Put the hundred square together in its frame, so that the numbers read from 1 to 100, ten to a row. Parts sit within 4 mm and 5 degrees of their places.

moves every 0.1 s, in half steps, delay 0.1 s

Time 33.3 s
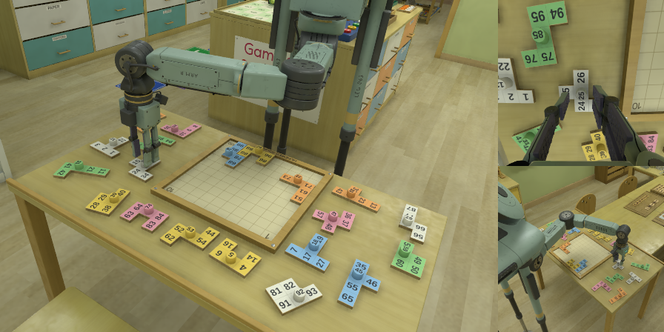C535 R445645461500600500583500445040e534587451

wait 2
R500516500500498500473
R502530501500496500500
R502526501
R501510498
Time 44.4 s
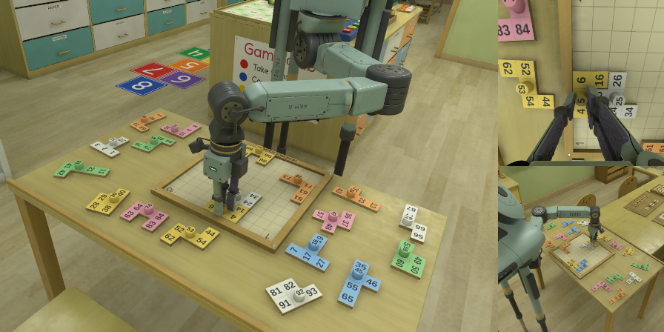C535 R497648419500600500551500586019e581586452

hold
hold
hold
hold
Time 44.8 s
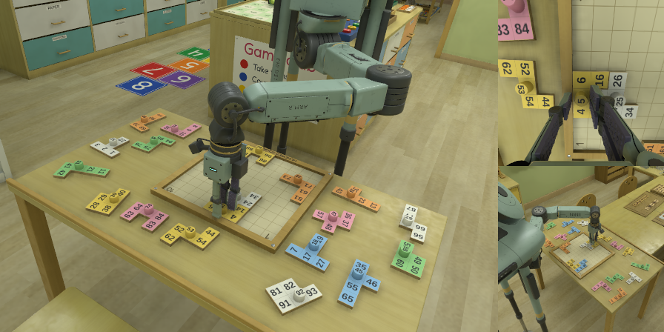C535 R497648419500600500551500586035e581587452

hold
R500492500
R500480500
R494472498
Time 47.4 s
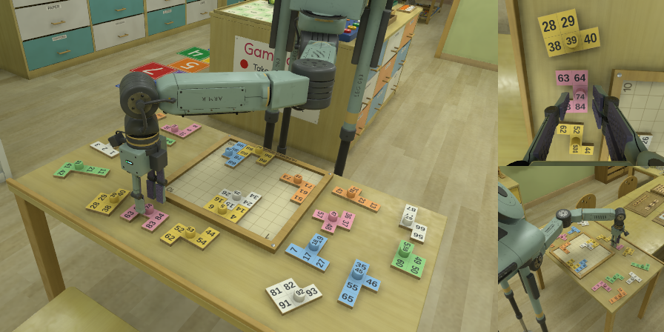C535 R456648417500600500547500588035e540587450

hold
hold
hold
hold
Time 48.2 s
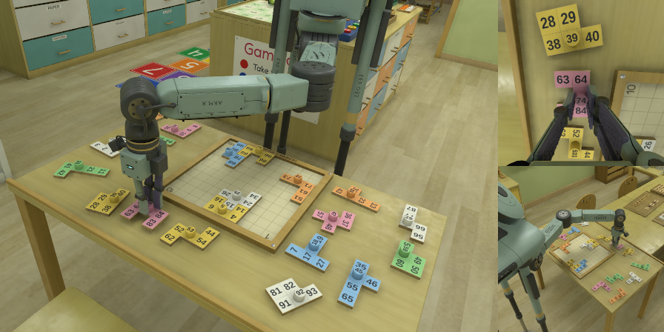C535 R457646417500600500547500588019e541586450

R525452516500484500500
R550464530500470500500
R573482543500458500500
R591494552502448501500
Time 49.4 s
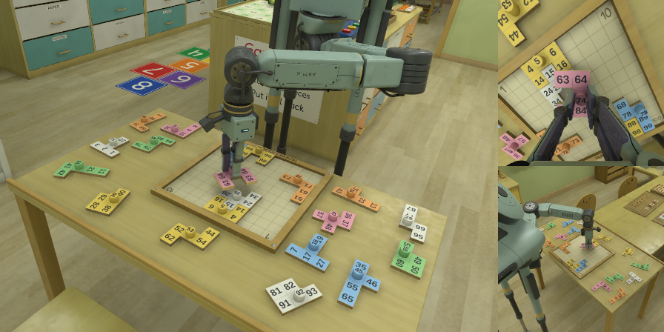C535 R505639445500600499452500588019e592577456

R599500559502442499500
R590502554502446499500
R574504545502454499500
R555508533500466500500
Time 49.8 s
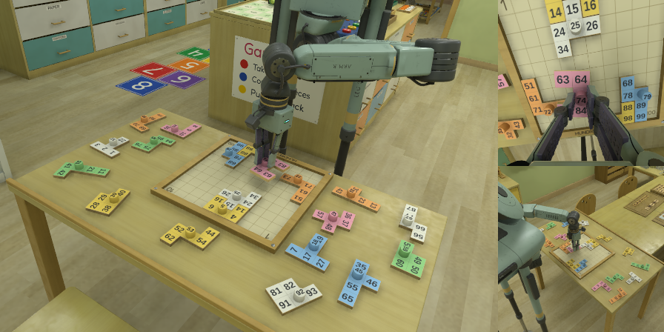C535 R524639457500600500422500562019e612573469

R534512519500480500500
R516510509
R503504503502496499500
R500500500
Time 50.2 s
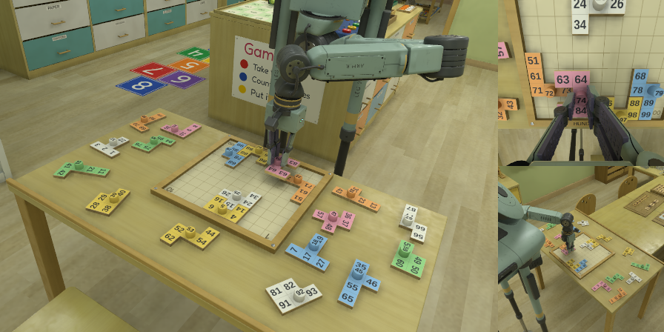C535 R530641461500600500415500552019e619573476

R500500500500500500500
R500500500
hold
hold
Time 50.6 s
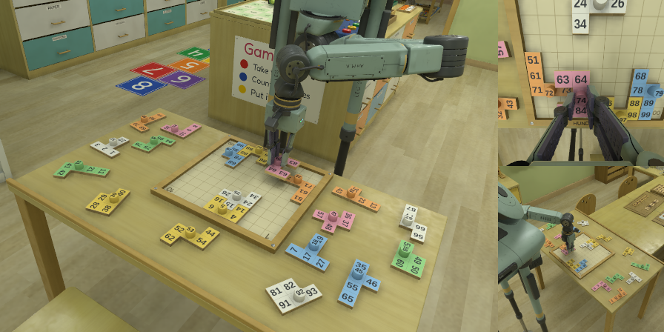C535 R530641461500600500414500552019e619573476

R500516500
R502530501500502500500
R502532501
R500524500
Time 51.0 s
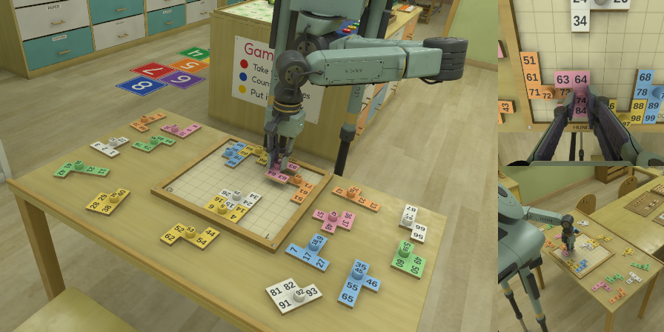C535 R530645461500600500415500552019e619574475

R501516498
R501512498
hold
R500502500
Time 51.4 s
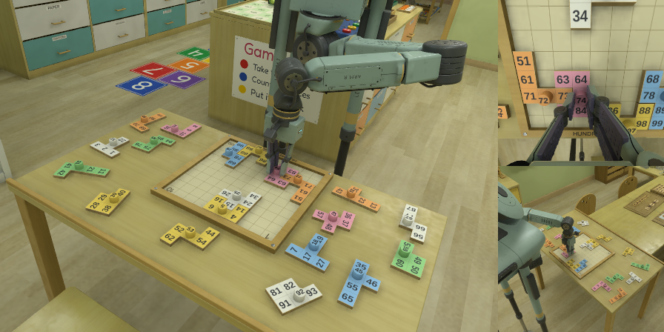C535 R530648460500600500415500552019e619576475

hold
hold
R500502500500500500521
hold
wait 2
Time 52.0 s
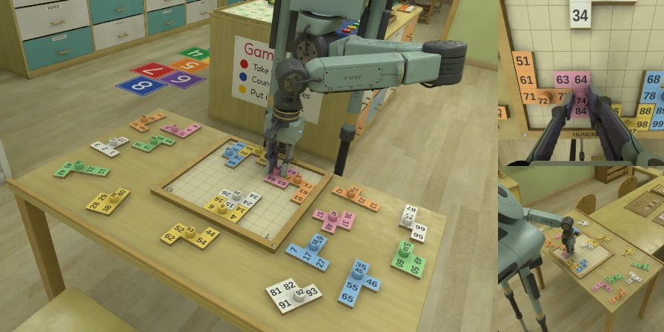C535 R530648460500600500415500552027e619576475

hold
hold
R500494500
R500480500
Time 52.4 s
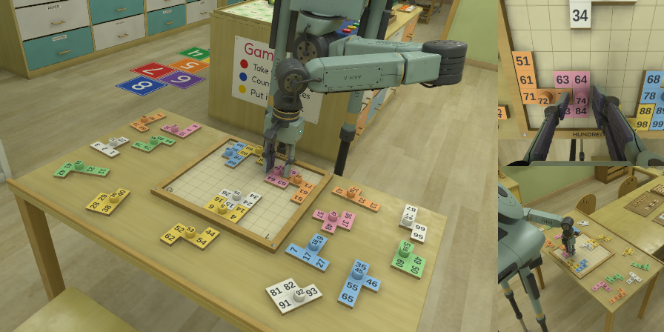C535 R530648460500600500415500552040e619576475

R506472495
R514470488500498500500
R530480471500492500500
R545490453500488500500
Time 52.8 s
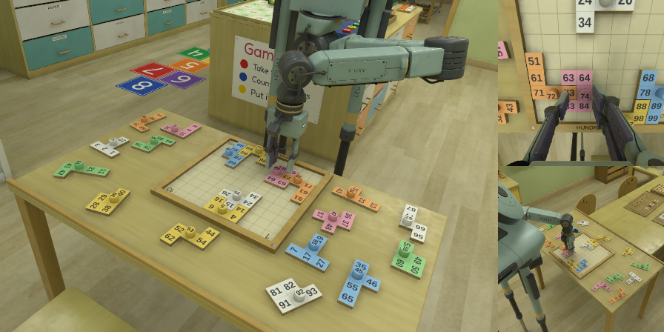C535 R533642457500600500414500550040e621574478

R560498439500486500500
R572500428500484500500e533514535
R575500424500482500500e525514528
R577500423501480498500e520510523
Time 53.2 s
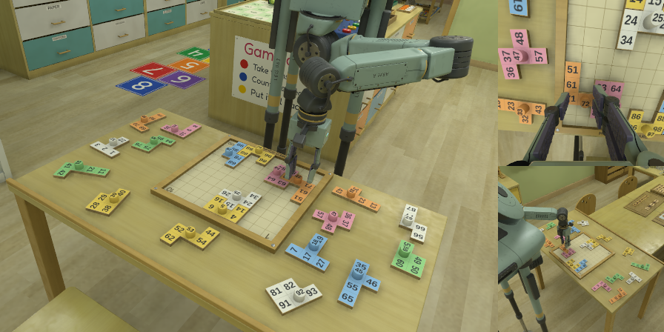C535 R545642445499600500409499542040e626575483

R577500423499480498500
R577502423498482499500
R576502422498482499500
R576500422498482499500
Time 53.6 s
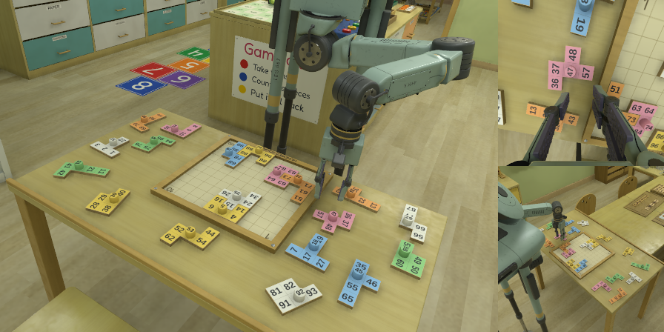C535 R563642427500600501404499528040e630578487

R576500422498482499500
R575500424500482500500
R575500424501482498500
R576500422499482498500
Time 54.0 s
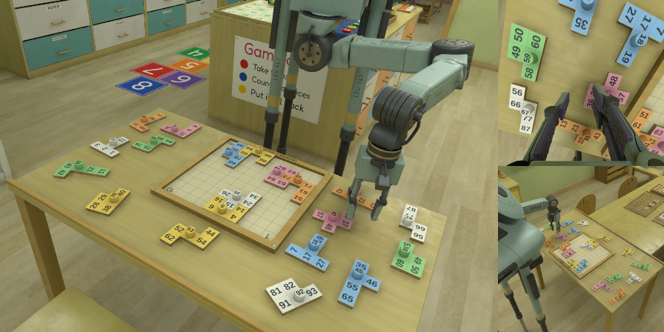C535 R579642411499600501401499515040e629579485

R570500427498484499500
R561500437498484499500
R546504451498488499500
R531510467499492498500
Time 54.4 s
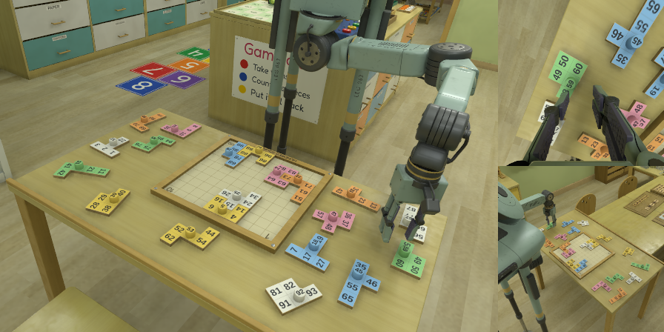C535 R591642398499600501400499504040e626581481

R516512482
R507512492498498499500
R501508498
hold
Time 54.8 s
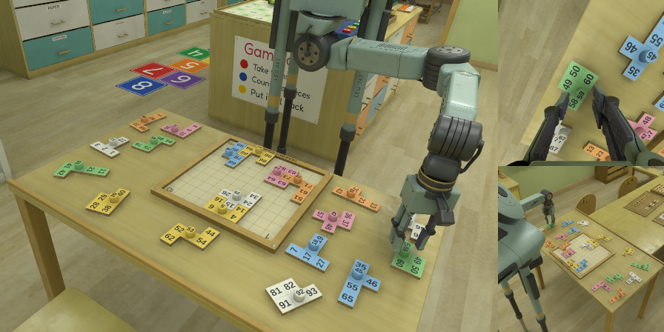C535 R594645396500600501400500502040e625582480

hold
hold
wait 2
R501516498500502500473
R501530498
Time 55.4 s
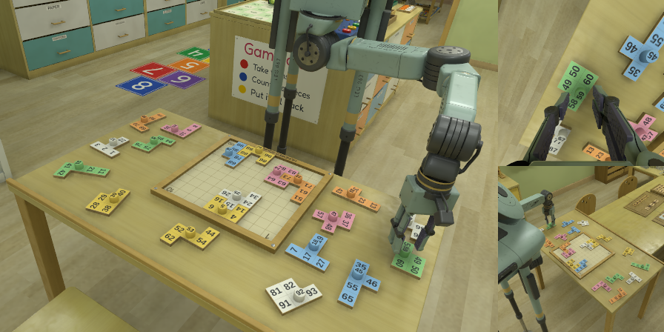C535 R594645396500600500400500502040e626582480

R500528500
hold
hold
hold
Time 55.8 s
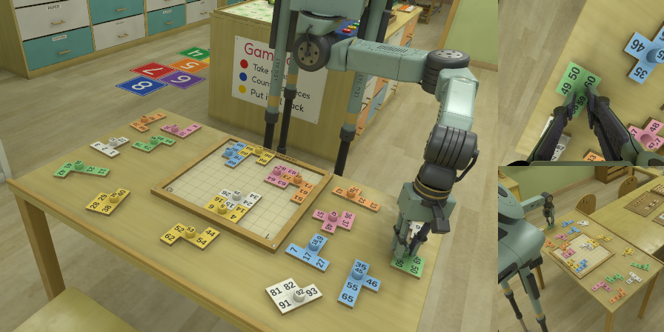C535 R594649396500600500400500503019e626584480

hold
R500498500500500500492
R500484500
R500468500
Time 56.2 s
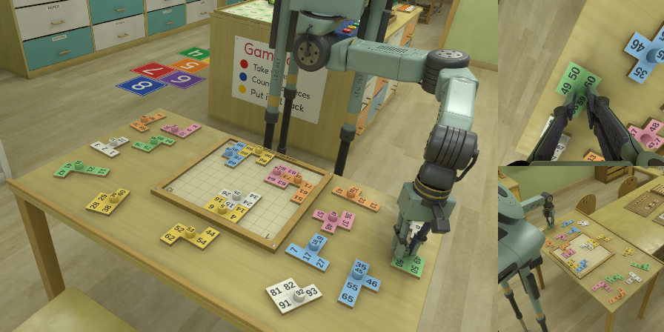C535 R594649396500600500400500503019e626584480

R492454506500504500500
R478452516500510500500
R455464530500520500500
R435482543500528500500
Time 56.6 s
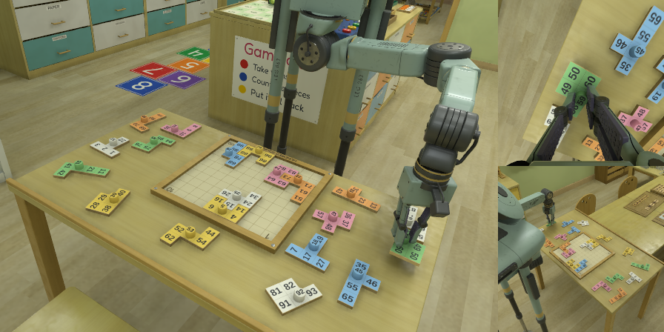C535 R591640398500600500400500508019e626580481

R419494553500534500500
R409498558502540501500e501500502
R411500559502540501500e499504498
R409500560502540501500
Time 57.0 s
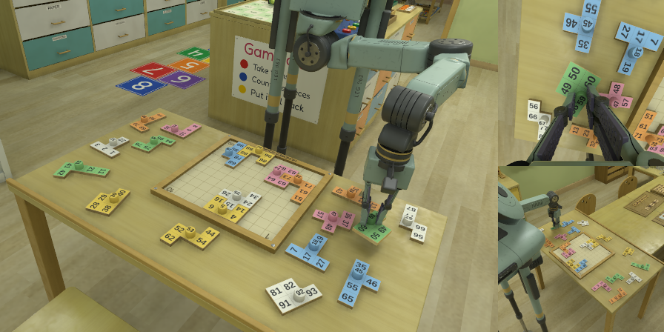C535 R574639409500600500405500532019e627578483

R408500562502538501500
R406500562502540501500
R409500560502540501500
R408500562499540502500
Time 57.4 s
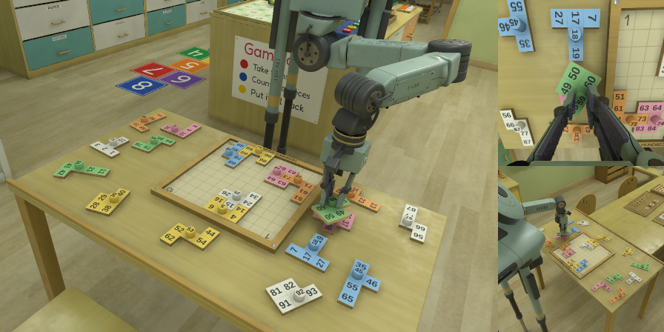C535 R553639423501600500420501560019e624577479

R411500561499538502500
R409500560502538501500
R407500560502540501500
R409500558502540501500
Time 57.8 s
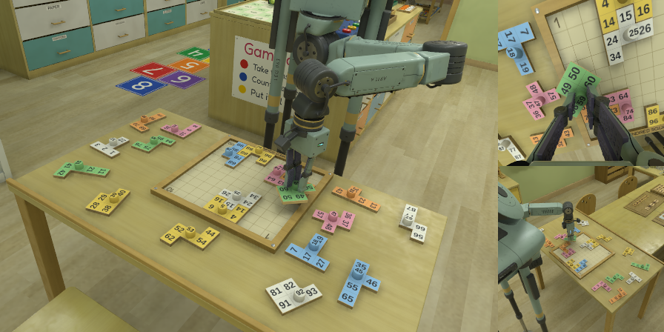C535 R537639435501600500437500578019e619576475

R411500559499538502500
R408500562500540500500e443506454
R411500561500538500500e437506454
R411500561502538501500
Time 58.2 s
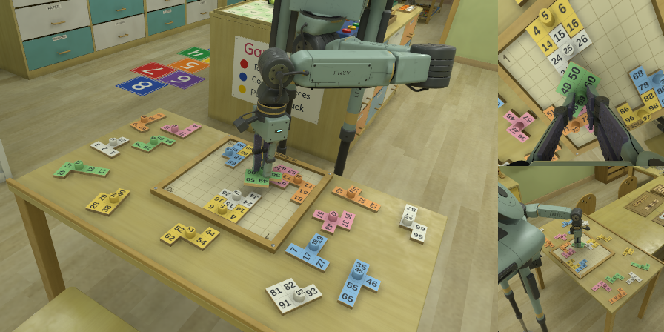C535 R518639447501600499462501592019e608576466

R409500560501540502500
R411500559501538502500
R421500554500534500500
R434502545500528500500
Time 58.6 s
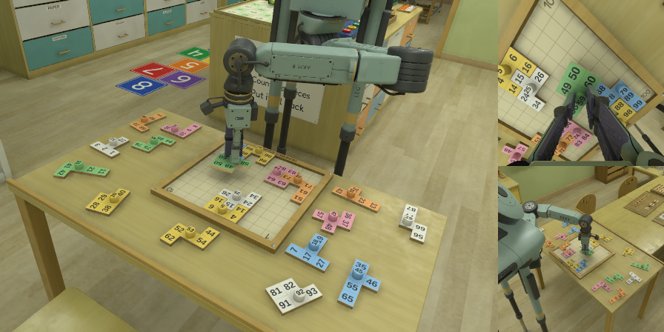C535 R498639461500600500491500600019e588576455

R453508530500520500500
R471512519501514502500
R487510509
hold
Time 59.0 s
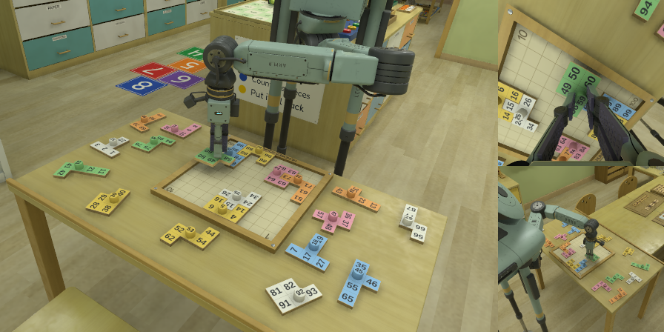C535 R491640466500600500502500600019e581576453

hold
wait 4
R500514500
R500528500500502500500
R499530502
